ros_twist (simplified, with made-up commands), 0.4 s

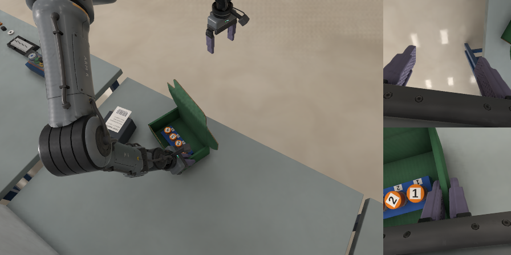R 230 -410 60, 51 26 -82, 45 -89 0, 13. L 391 -30 283, -1 -4 -100, -81 -59 3, 94. Base. Camera 282 -748 932, -3 48 -87, 100 -6 -7

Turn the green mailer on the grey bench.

right_twist: {linear: {x: -0.073, y: -0.010, z: 0.000}, angular: {x: -0.01, y: 0.01, z: -0.63}}
right_gripper: {position: 0.008}
left_twist: {linear: {x: 0.000, y: 0.000, z: 0.000}, angular: {x: 0.00, y: 0.00, z: 0.00}}
left_gripper: {position: 0.094}
cmd_vel: {linear: {x: 0.000, y: 0.000}, angular: {z: 0.000}}
